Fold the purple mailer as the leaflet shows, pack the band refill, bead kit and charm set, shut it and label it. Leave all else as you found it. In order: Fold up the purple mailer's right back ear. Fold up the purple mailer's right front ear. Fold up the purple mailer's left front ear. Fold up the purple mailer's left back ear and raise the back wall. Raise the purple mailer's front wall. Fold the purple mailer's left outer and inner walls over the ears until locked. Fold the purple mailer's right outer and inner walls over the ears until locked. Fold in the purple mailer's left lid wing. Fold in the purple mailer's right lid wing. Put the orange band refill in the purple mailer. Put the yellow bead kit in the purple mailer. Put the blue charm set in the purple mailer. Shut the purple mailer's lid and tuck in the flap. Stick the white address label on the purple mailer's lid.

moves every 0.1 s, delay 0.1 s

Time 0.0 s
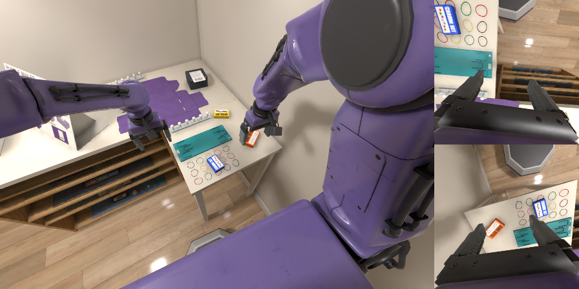C555 R535619339500600500408500460094e530508277 L441626337500600500408500461094e429527266 E477555

hold
B500500502
B500500507
B500500515
B500500523
L499500499 B500500531
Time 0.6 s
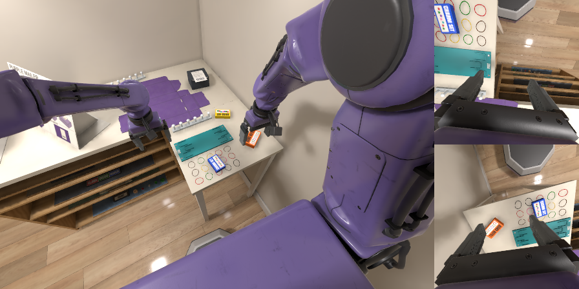C555 R535619339500600500408500460094e529508276 L441626337500600500408500460094e429527266 E477555

B500500538
R499500500 L499500499 B500500546
B500500552
B500500559
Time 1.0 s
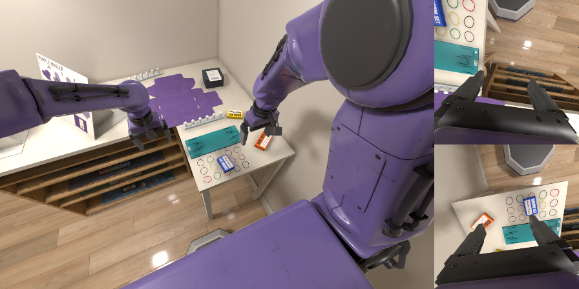C555 R535619339500600500408500460094e528508277 L441626337500600500408500461094e428527264 E477555

R499499500 L499500500 B500500564
B500500570
L499500499 B500500574
R499500500 L499500499 B500500579
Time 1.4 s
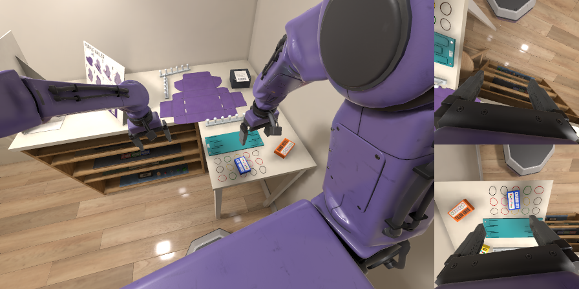C555 R535619339500600500408500460094e530508276 L441626337500600500408500460094e429527266 E477555

B500500583
B500500586
B500500588
B500500590
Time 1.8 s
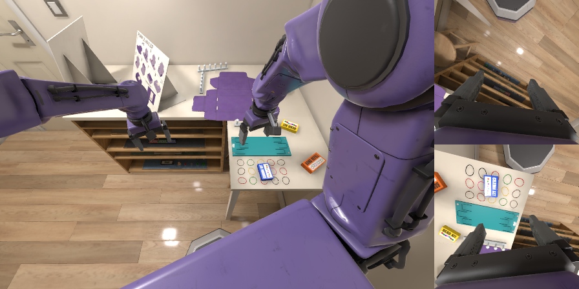C555 R534619339500600500408500460094e528508277 L441626336500600500408500460094e427527263 E477555

B500500592
B500500593
B500500592
B500500591
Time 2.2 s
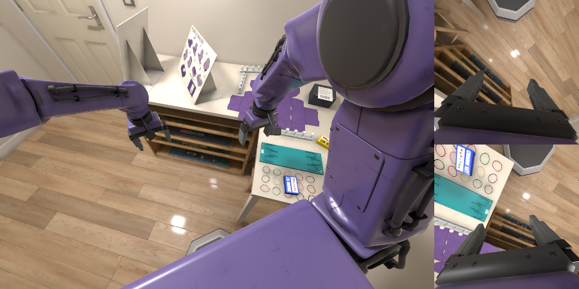C555 R534619339500600500408500460094e530508277 L441626336500600500408500460094e429527266 E477555

B500500590
B500500588
B500500585
B500500581
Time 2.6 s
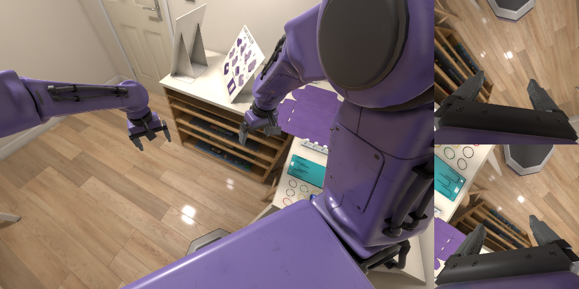C555 R534619339500600500408500460094e530508277 L441626336500600500408500460094e429527266 E477555

B500500577
B500500572
B500500567
B500500561
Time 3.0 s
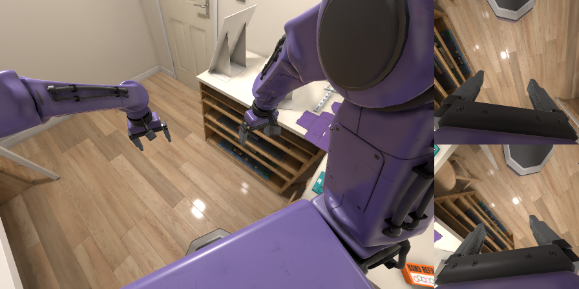C555 R534619339500600500408500460094e528508277 L441626336500600500408500460094e428527264 E477555

B500500555
R501500499 B500500548
L501499500 B500500542
B500500534
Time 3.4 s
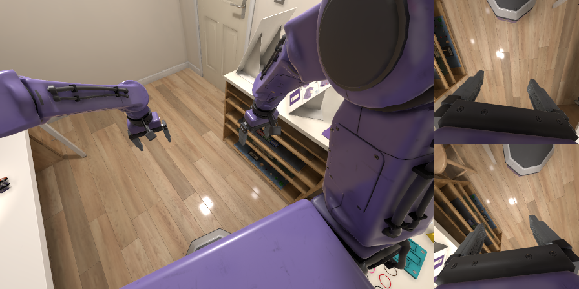C555 R534619339500600500408500460094e530508277 L441626336500600500408500460094e429527266 E477555

B500500527
L501500501 B500500519
R501500500 B500500511
L502500501
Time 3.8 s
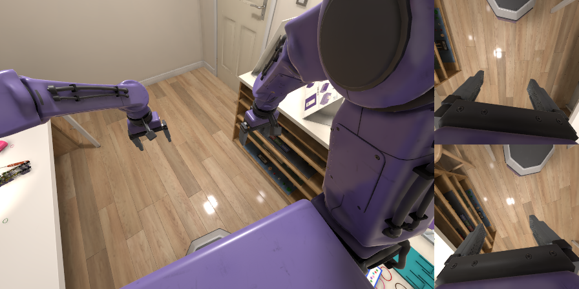C555 R535619339500600500408500460094e530508277 L441626337500600500408500460094e429527266 E477555

hold
R501500500 L501500500
hold
hold
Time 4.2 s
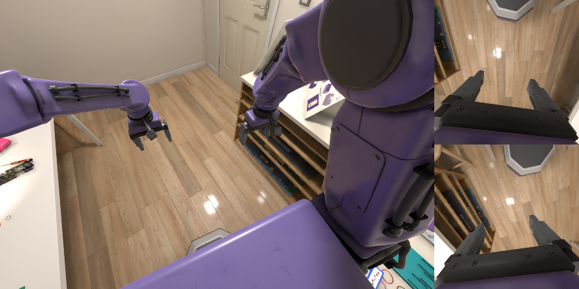C555 R535619339500600500408500460094e530508276 L441626337500600500408500460094e429527266 E477555

hold
hold
hold
R500504500e500504500 L500504500e500504500
R500511500e500511500 L500511500e500511500
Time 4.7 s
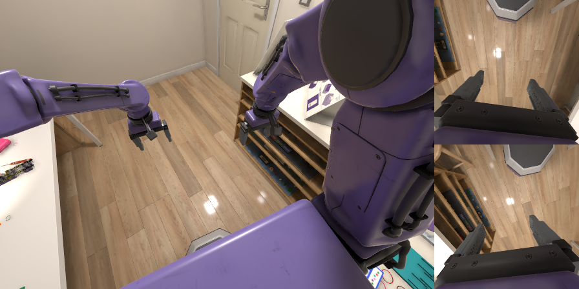C555 R535619339500600500408500460094e530508277 L441626337500600500408500460094e429528266 E477555

R500521500e500520501 L500521500e500520501
R500529500e500526503 L500529500e500527501
R500532500e500528503 L500532500e500529502
R500531500e500528502 L500531500e500529501
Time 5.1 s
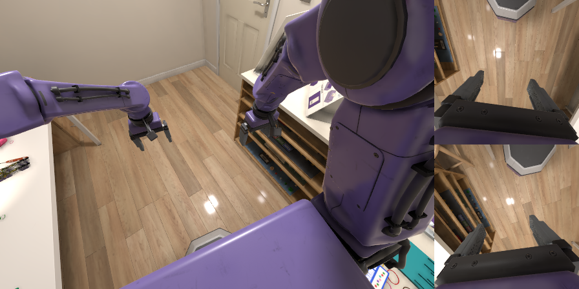C555 R535620339500600500408500461094e530507277 L441627337500600500408500460094e429527266 E477555

R500526500e500527499 L500526500e500527500
R500519500e500525495 L500519500e500523498
hold
hold
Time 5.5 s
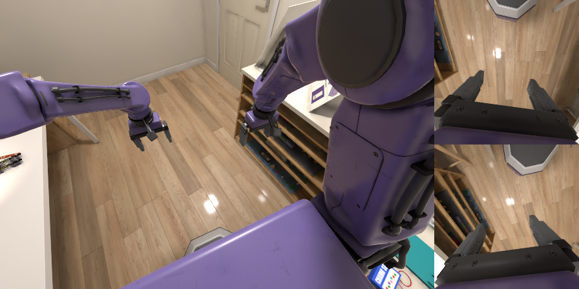C555 R535619339500600500408500460094e530508277 L441626337500600500408500461094e429528266 E477555

hold
hold
hold
hold
R498501500
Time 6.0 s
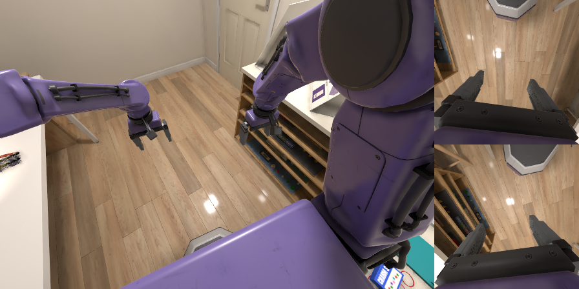C555 R535619339500600500408500460094e530508277 L441626337500600500408500460094e429528266 E477555

R493503502501501502500
R484507507503503505500
R474511512505505509500e513499514
R462514517507508513500e518499520
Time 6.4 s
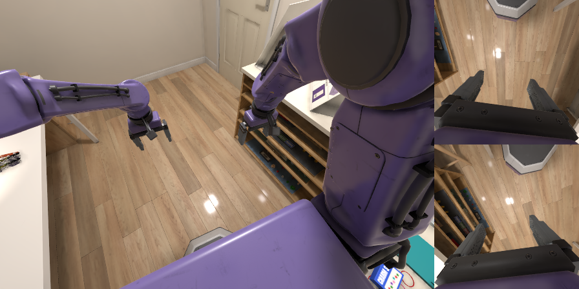C555 R532620340497600502407498462094e531508279 L441626337500600500408500460094e429528266 E477555

R452515521508511517500e524500525
R443514525509515521500e527503530
R437510529509519524500e532506534
R433504532509525527500e537509537
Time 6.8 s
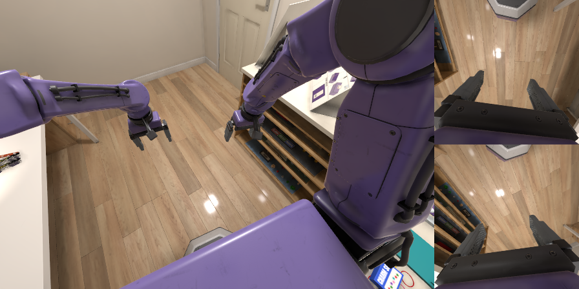C555 R519625346482598510405486471094e536508285 L441626337500600500408500460094e429528266 E477555

R434497536508531528500e542513540
R440491539507537529500e546517541
R451484542504542529500
R465480543500548529500
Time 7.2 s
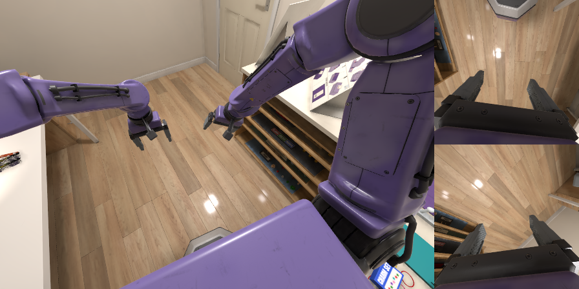C555 R497625357460587528409459499094e548512297 L441626337500600500408500460094e429528266 E477555

R482477544496552528500e557533537
R500478542491556526500e560539534
R518481538486557523500e560543530
R533487530481557520500e557544523
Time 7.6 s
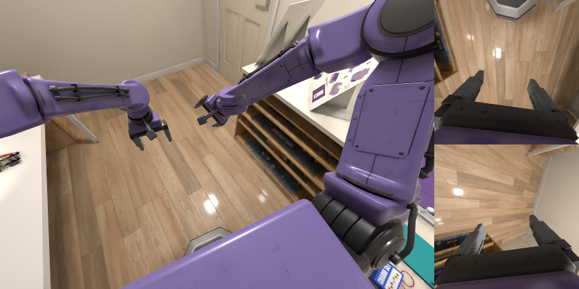C555 R488618373459574553446434551094e569525312 L441626337500600500408500460094e429528266 E477555

R544493520478556517500e552544517
R551498510474554515500e548544510
R554501501472550512500e544542505
R554503492471546511500e541540500
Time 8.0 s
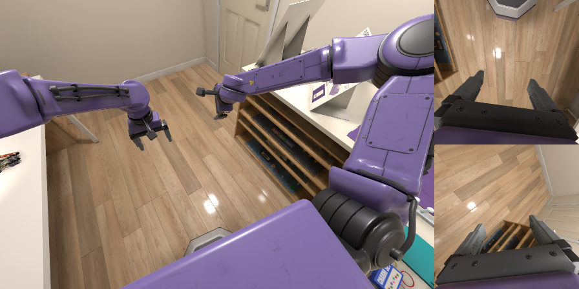C555 R500616379476581554496443582094e582536316 L441626337500600500408500460094e429528266 E477555

R551503485471541509500e537536496
R545503481472535508500e531531494
R538501479475530507500e525526493
R531500480478524506500e521521492
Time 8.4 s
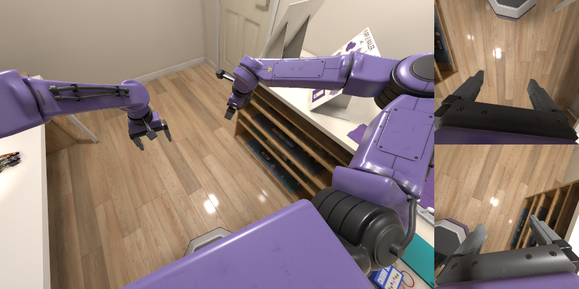C555 R517616376488593533545475586094e595548316 L441626337500600500408500460094e429528266 E477555

R524499482482519505500e516516493
R517499486487513503500e511512495
R510499492492507501500
R504499496496503500500
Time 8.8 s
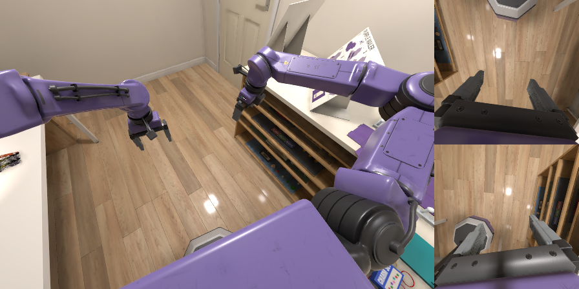C555 R527616369487598514567498575094e602555313 L441626337500600500408500460094e429528266 E477555

hold
hold
hold
hold
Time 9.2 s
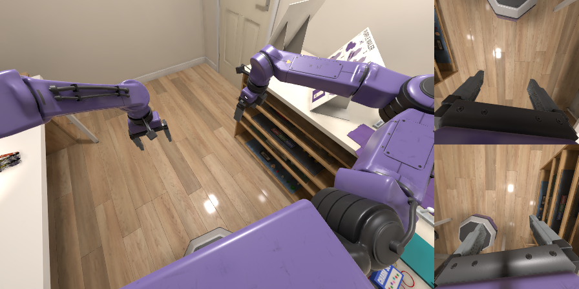C555 R528616369487599511568500574094e602555313 L441626337500600500408500460094e429528266 E477555

L502500500500499499500
L508502502501497497500
L519504505503493493500
L534506509504488487500
L548506513505483481500
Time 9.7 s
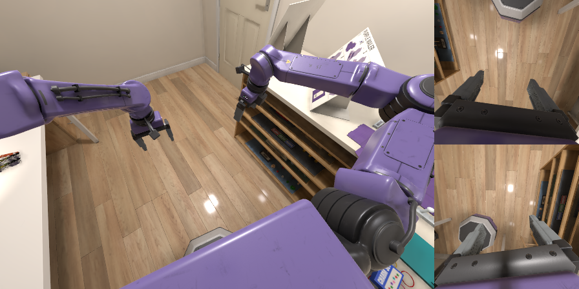C555 R528616369487599512568500574094e602555313 L445627338504600502410504456094e429528266 E477555

L561505517506477476500
L571502522506470471500e500510508
L578497527505463466500e500511508
L580491531502456461500e499514510
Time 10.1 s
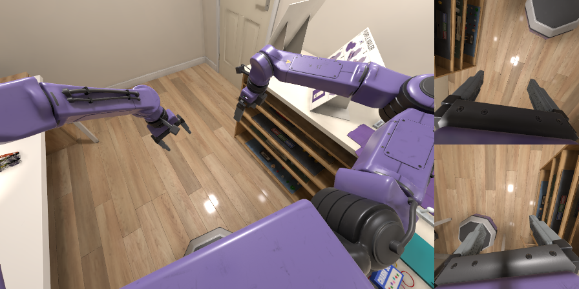C555 R528616369488599512568500574094e602555313 L465629344529595513430530435094e429531269 E477555

L577485535499450458500
L569481538494444456500
L558479540490439455500
L542480540485436455500
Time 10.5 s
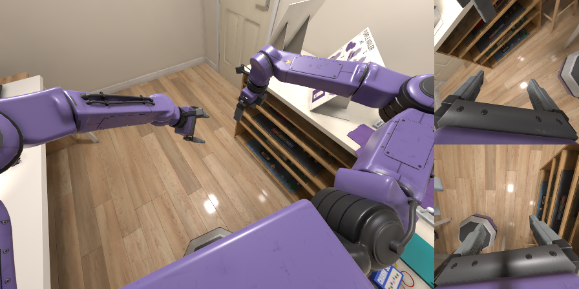C555 R528616369488599512568500574094e602555313 L492623357557572540506545411094e429537273 E477555

L525485537482434457500
L508490532480433460500e496518508
L493496524478435465500e495516507
L481499513477437471500e493513505
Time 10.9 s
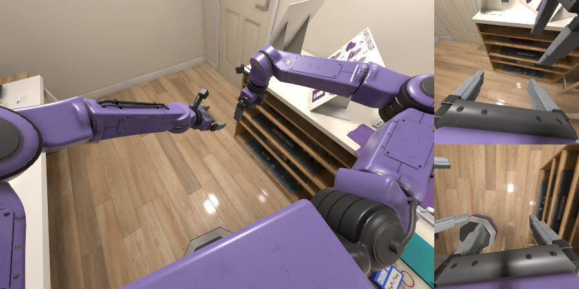C555 R528616369487599512568500574094e602555313 L498619368549559565573513433094e429541275 E477555

L473502502477442478500e493509503
L470503490477447485500e495505501
L469502480477452490500e496502500
L471501471476456493500e496500499
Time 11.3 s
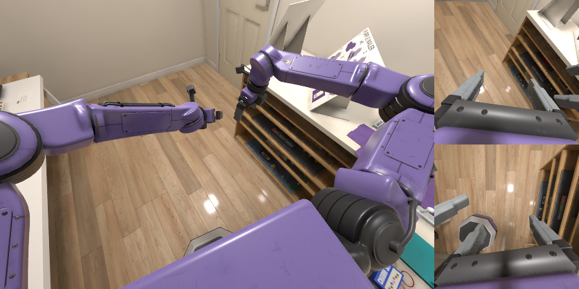C555 R528616369487599512568500574094e602555313 L490620368518568571598480494094e427545276 E477555

L475499463476461495500e497497498
L480499456475466497500e497497498
L485497452475470498500e497497498
L489495451476474499500e497498498
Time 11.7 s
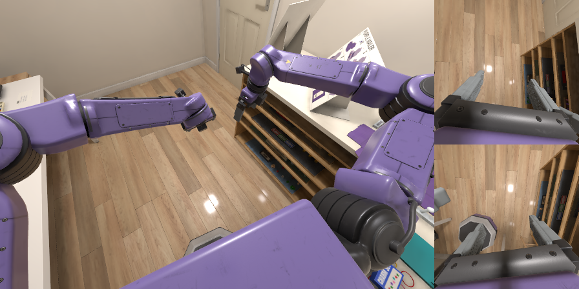C555 R528616369487599512568500574094e602555313 L481620354493587549586481546094e425544276 E477555

L493494453478478499500e498498498
L496493457480482499500e499497498
L498492462483486499500e499498499
L499492469486489500500e499498499
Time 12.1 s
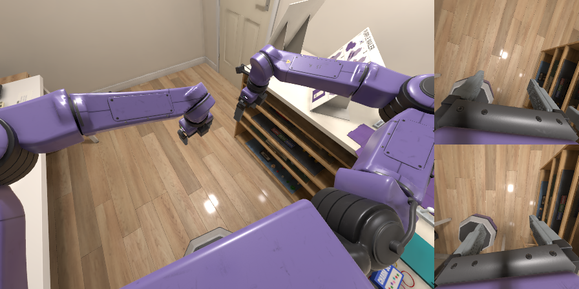C555 R528616369487599512568500574094e602555313 L480618341486595527574492567094e424544275 E477555

L500494477490492500500
L500496486493495500500
hold
hold
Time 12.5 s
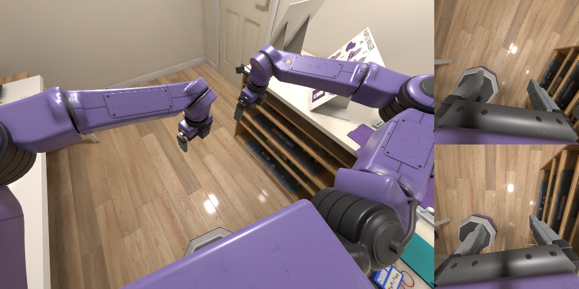C555 R528616369487599512568500574094e602555313 L480616333485598514567500574094e424543275 E477555

hold
R500500500
B502500497
B505500491
B510500483
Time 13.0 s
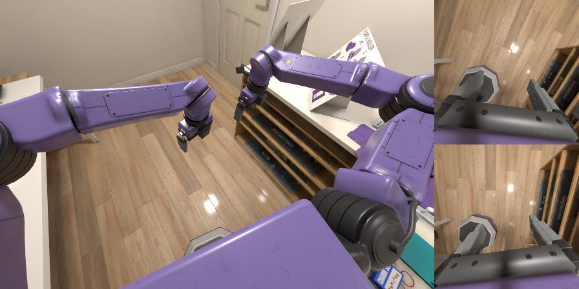C555 R528616369487599512568500574094e602555313 L480616333485598514567500574094e424543275 E477555

B514500477
R501501501 L501501501 B518500471
B521499464
L501500500 B525499457
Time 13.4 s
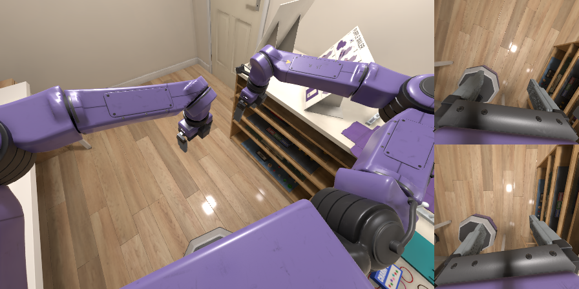C555 R528616369487599512568500574094e602555313 L480616333485598514567500574094e424543275 E477555

B528499452
R501500500 B531499448
B535498442
B538498436
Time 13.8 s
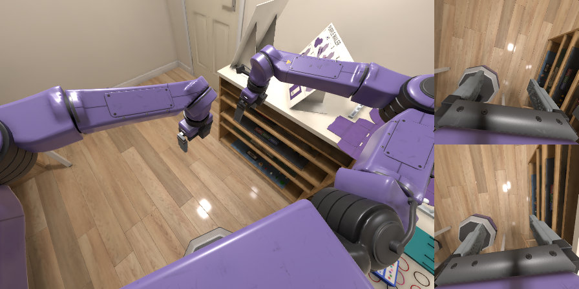C555 R528616369487599512568500574094e602556313 L480616333485598514567500574094e424543275 E477555

B541497432
L501500501500501500500 B543497428
R501500500 B546497424
B548496421
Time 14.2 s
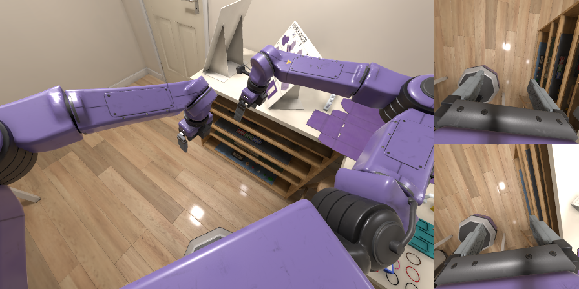C555 R528616369488599512568500574094e602556313 L480616333485598514568500574094e424543275 E477555

B550496416
B551496414
B553496414
R501500500 B554495410
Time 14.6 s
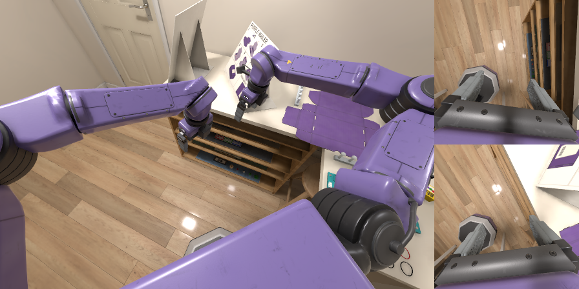C555 R528616369487599512568500574094e603556313 L480616333485598514568500573094e424543275 E477555

B555495408
B555495408
L502500500 B556495409
B556495408
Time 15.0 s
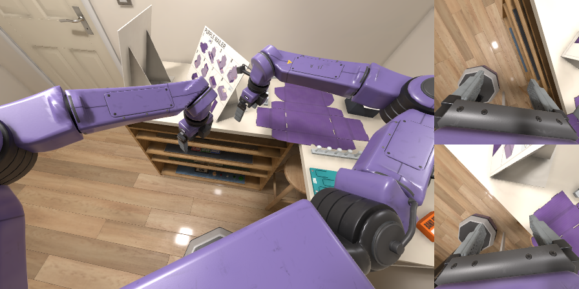C555 R529616369487599512568500574094e603556312 L480616333485598514568500573094e424543275 E477555

B555495408
B554495409
B554495410
B553495413
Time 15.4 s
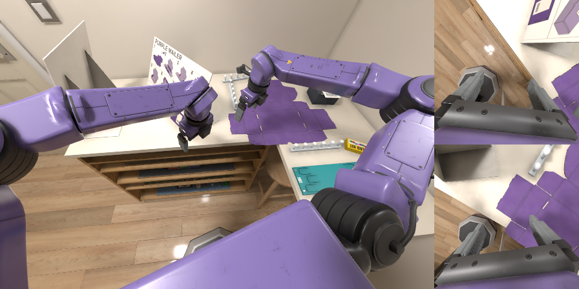C555 R529616369488599511568500574094e603556312 L481616333485598514568500573094e424543275 E477555

B552495416
B550495418
B548495422
L500500499 B545496426
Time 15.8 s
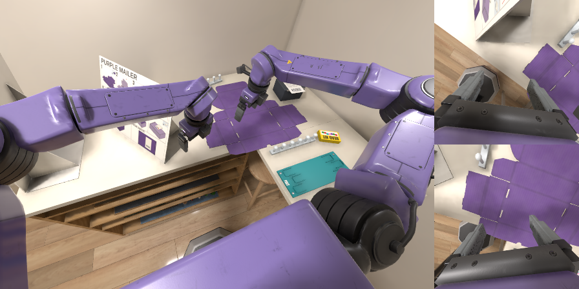C555 R529616369487599511568500574094e603556312 L481616333485598514568500573094e424543275 E477555

B543496431
B540496435
R499500499 B537497439
B534497446
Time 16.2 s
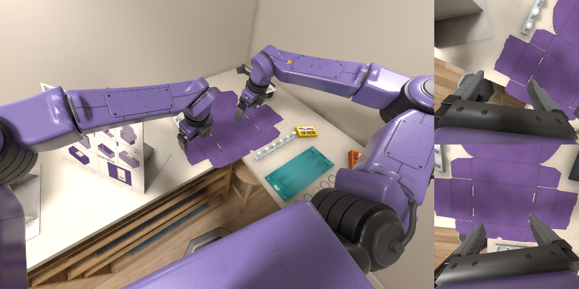C555 R529616369487599511568500574094e604556312 L480616333485598514568500573094e425543278 E477555

L500499499 B531497452
R499499499 B528498457
B524498466
B521498472
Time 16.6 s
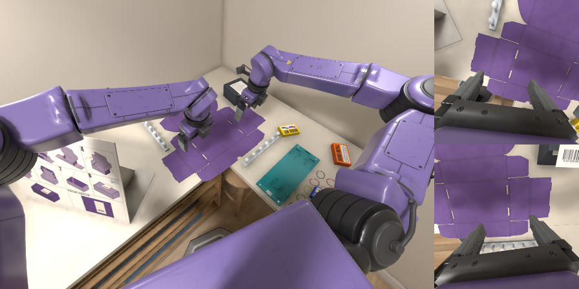C555 R528616369487599511568500574094e603556312 L480616333485598514568500573094e424543277 E477555

R499499500 B517499476
L499499499 B513499482
R499499500 L499500499500499500500 B509499487
B505499491
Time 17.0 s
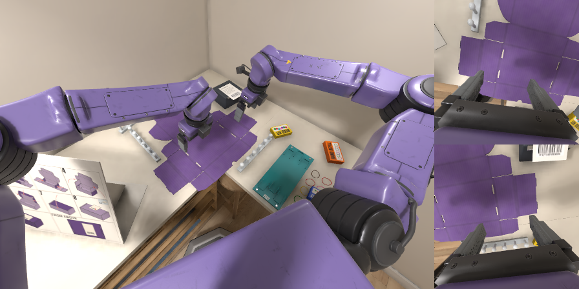C555 R528616369487599511568500574094e602556312 L480616333485598514568500573094e424543275 E477555

L499500499
hold
hold
hold
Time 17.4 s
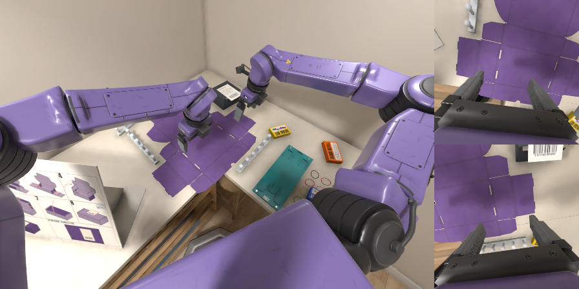C555 R528616369487599512568500574094e602555313 L480616333485598514567500574094e424543275 E477555

hold
hold
hold
hold
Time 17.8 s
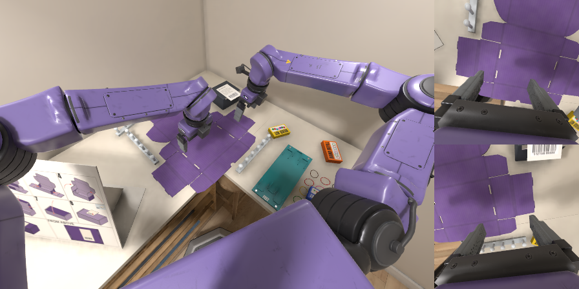C555 R528616369487599512568500574094e602555313 L480616333485598514567500574094e424543275 E477555

hold
B500500500 E503497
E512487
E521478
E521478
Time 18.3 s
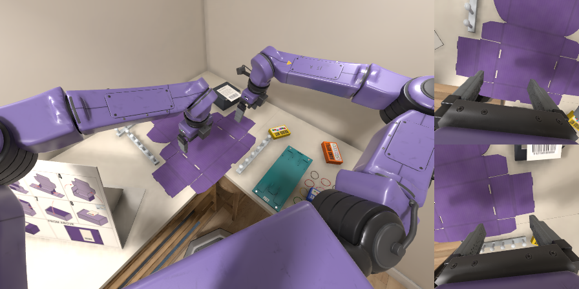C554 R529616369488599512568500573094e603556312 L481616333485598514568500573094e424543276 E478554

hold
hold
hold
hold
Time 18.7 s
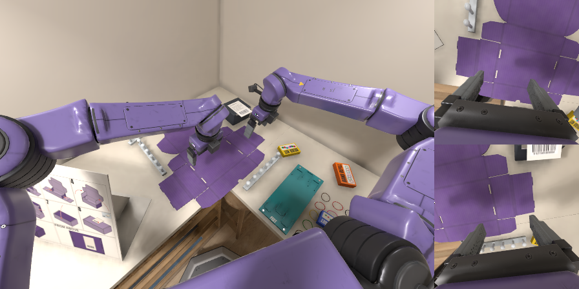C550 R539618365488599513573500568094e608557303 L488618333486598515573500568094e428545280 E482550

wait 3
Le504492497
Le511482492
Le518473488
Le522470485
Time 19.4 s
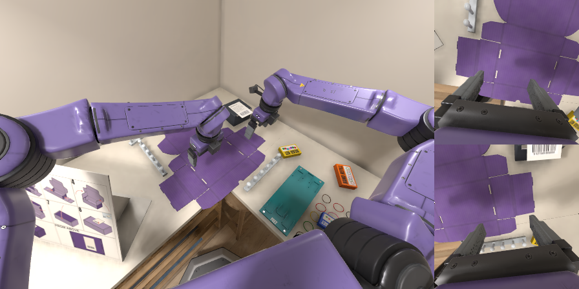C550 R539618365489599513574500568094e609557303 L488618333486598515573500568094e429543279 E482550

Le525470484
Le527472483
Le522480486
hold
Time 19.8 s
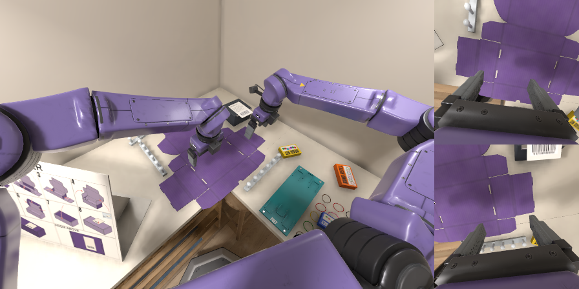C550 R539618365488599513574500568094e608557303 L488618333486598515573500568094e437533274 E482550

hold
hold
L500500500
hold
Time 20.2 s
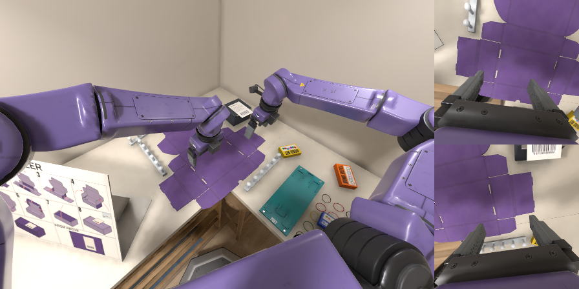C550 R539617365488599513574500568094e608557303 L488617333486598515573500568094e440530272 E482550

hold
R497506507500500500460 L501512504
R493512516500500500460 L501525509500501500500
R488522529500500500460 L501543516
R484528538500501500460 L501553522
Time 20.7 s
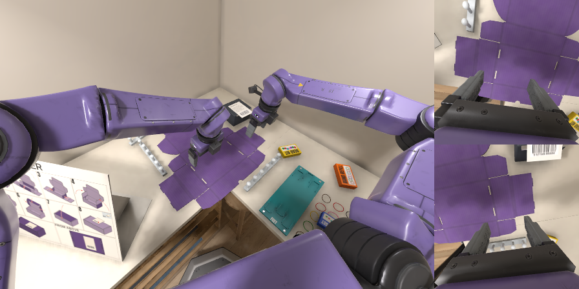C550 R538619367488599513574500568058e607557305 L489620335486598515573500568094e440532274 E482550

R482532543500501500460 L502553521500501500500
R481532544501501500479 L502544517
R481532543 L502527510501501500500
R481532542 L501513504
